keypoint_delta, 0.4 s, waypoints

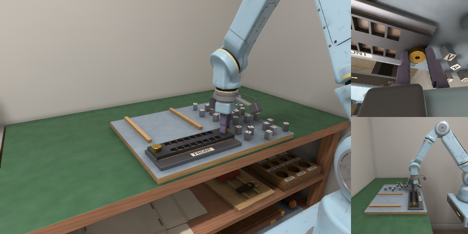R 140 303 666, 0 100 0, 51 0 86, 25. Camera 363, 0 37 93, 100 0 0

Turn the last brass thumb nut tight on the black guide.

R494500508484500535515500469
